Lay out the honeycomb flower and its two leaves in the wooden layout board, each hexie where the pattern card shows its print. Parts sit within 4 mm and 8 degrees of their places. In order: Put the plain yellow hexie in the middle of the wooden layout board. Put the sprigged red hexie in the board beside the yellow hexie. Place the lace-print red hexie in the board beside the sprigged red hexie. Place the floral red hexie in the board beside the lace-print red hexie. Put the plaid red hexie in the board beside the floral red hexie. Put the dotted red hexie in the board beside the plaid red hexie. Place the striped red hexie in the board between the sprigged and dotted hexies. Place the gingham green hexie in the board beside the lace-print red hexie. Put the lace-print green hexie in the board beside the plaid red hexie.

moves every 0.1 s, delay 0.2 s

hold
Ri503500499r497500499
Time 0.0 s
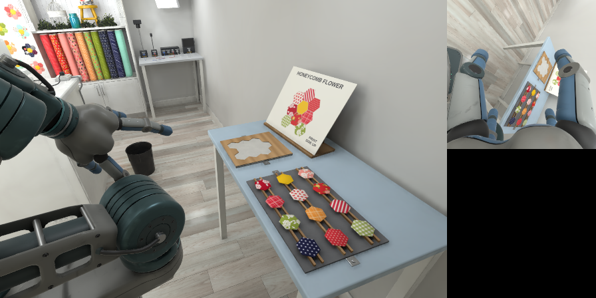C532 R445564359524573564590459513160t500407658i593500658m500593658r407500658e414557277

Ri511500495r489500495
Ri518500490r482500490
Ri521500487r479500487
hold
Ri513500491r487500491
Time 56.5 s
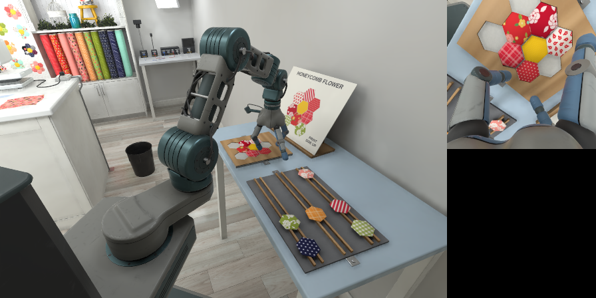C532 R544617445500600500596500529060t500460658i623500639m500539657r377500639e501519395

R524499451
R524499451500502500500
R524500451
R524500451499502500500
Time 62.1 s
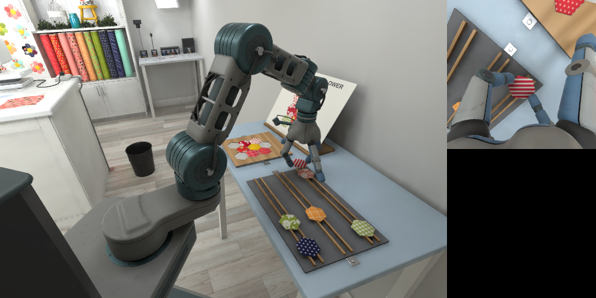C532 R560618423500600500597500526048t500467658i622500640m500534657r378500640e508519386

R480500551500498500500
R480500552
R479500552501498500500
R480501549
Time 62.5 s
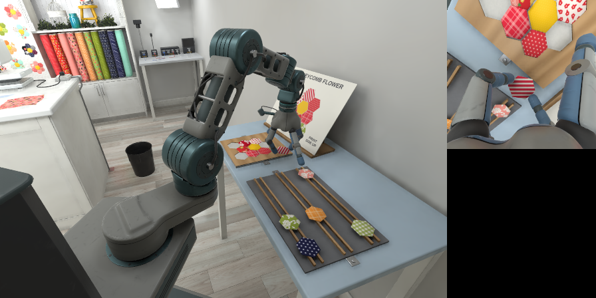C532 R550618446500600499596500528048t500467658i622500640m500534657r378500640e505523398

R482504545500499500500
R486509537500499500500
R490515527
R494517515
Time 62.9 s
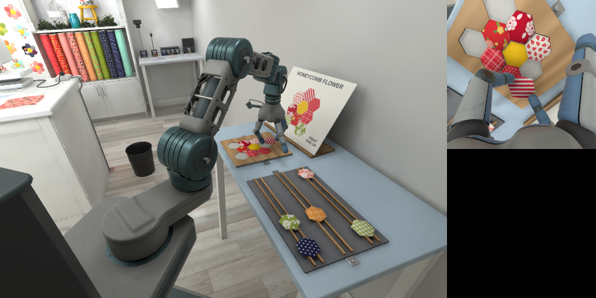C532 R543619463500600499595500530048t500467658i622500640m500534657r378500640e503528408

R498514506
R500509501
hold
hold
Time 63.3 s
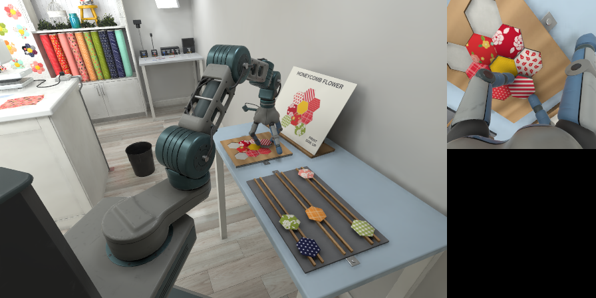C532 R540626469500600500595500530048t500467658i622500640m500534657r378500640e502533414

R500500500
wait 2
Rt500501500m500499500
Rt500499500m500499500
Rt500498500m500502500
Rt500496500m500504500
hold
Rm500501500
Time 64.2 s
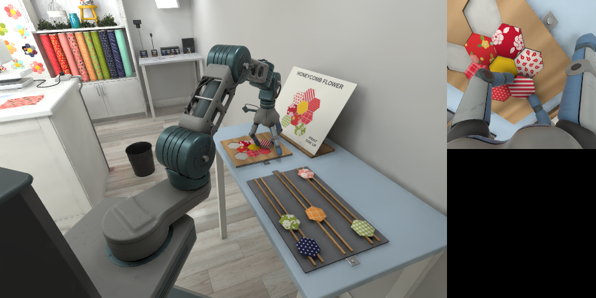C532 R540626469500600500595500530051t500466658i622500640m500536657r378500640e502533414

hold
hold
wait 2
R501490498t500497500m500502500
R503480493
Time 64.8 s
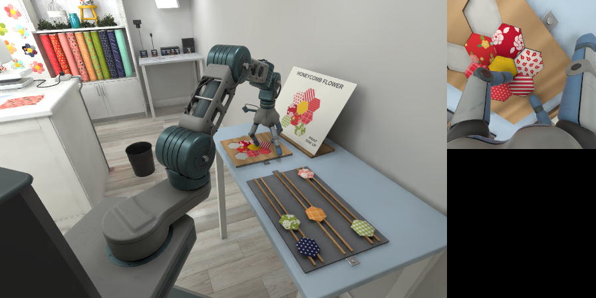C532 R540626469500600500595500530054t500464658i622500640m500537657r378500640e502533414

R509479477i501500499r499500499
R515484461500499500500
R519491452i502500498r498500498
R519496450
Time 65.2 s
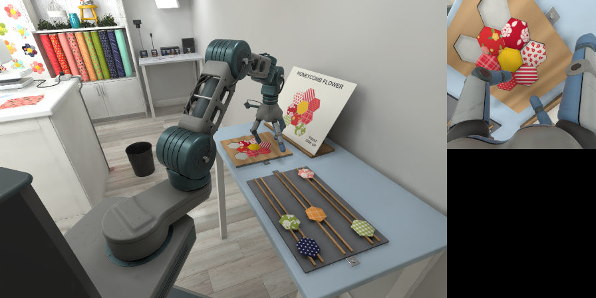C532 R543619462500600500595500530059t500461658i622500640m500539658r378500640e502529410

R519499450
R518500450
R519500451
R519500451
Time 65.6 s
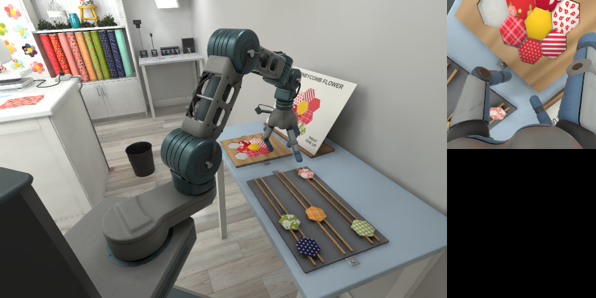C532 R553617438500600501595500531059t500461658i624500638m500539658r376500638e505521393

R519500450499499500500
R519500450
R519500450
R519500450e510497470
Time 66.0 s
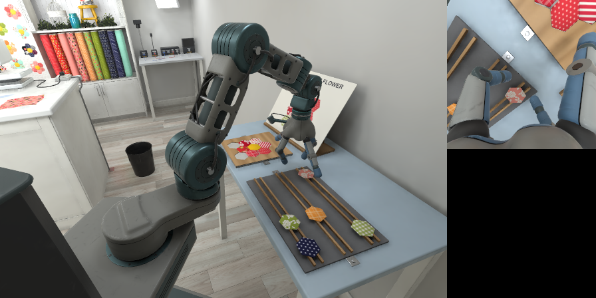C532 R560617420500600500595500532059t500461658i624500638m500539658r376500638e508519384

R519500450e510498470
R520499450e509499473
R519500451500499500500e509500476
R518500451
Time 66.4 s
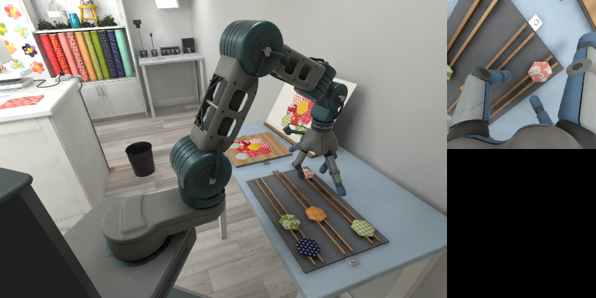C532 R570617396500600500595500532059t500461658i624500638m500539658r376500638e513517369

R519500450
R519499450
R519500450
R518501452
